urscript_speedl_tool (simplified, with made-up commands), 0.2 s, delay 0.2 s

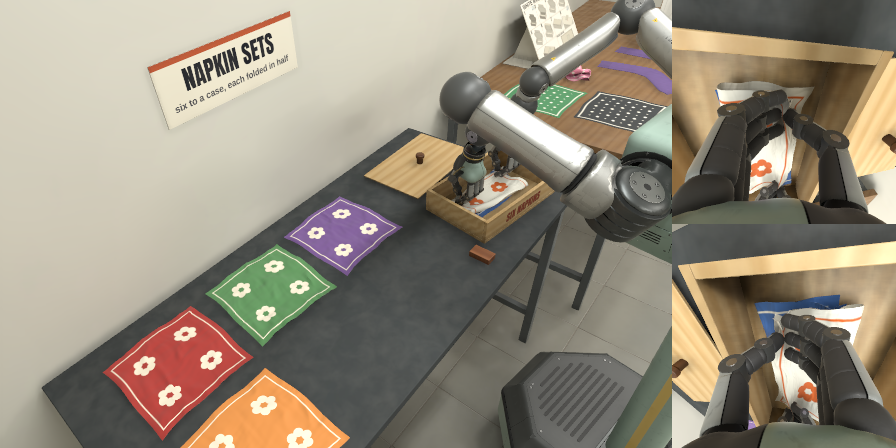R 443 878 1267, -10 99 13, 62 17 -77, 0, tips 0 -9 144, 23 6 146, 0 8 146, -23 6 145. L 299 882 1149, -10 99 13, -63 -17 76, 0, tips 0 8 144, 23 -6 146, 0 -10 146, -23 -6 145. Base. Camera 934, -6 64 77, 100 9 0

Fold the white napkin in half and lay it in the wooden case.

right: speedl(in_tool([0.000, -0.001, 0.002, 0.00, 0.00, 0.00]), a=5)
right: rq_move(255)
right: set_thumb([0.000, 0.000, 0.000])
right: set_index([0.000, 0.000, 0.000])
right: set_middle([0.000, 0.000, 0.000])
right: set_ring([0.000, 0.000, 0.000])
left: speedl(in_tool([-0.002, 0.000, 0.002, 0.00, 0.00, 0.00]), a=5)
left: rq_move(255)
left: set_thumb([0.000, 0.000, 0.000])
left: set_index([0.000, 0.000, 0.000])
left: set_middle([0.000, 0.000, 0.000])
left: set_ring([0.000, 0.000, 0.000])
set_base([0.000, 0.000, 0.00])
